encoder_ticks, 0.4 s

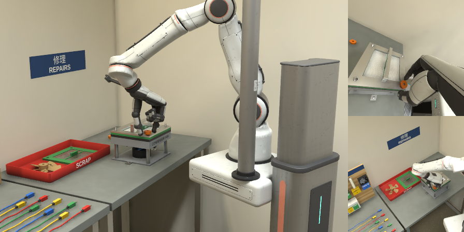R joints -38 12 113 -58 96 111, 452 161 146, 0 0 -100, 1 -100 0, 24, tips 22 34 177, 22 99 178, 9 61 101, -14 57 89, -31 56 80. Torso joints 539. Base. Camera -953 1188 605, 75 -62 -23, -64 -77 0
1611,2188,3339,1391,3139,3308,24,22,34,177,22,99,178,9,61,101,-14,57,89,-31,56,80,539,0,0,2048

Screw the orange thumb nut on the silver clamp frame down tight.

1591,2031,3529,1324,2828,3137,23,21,35,177,22,98,178,9,61,104,-14,57,93,-31,56,83,539,0,0,2048
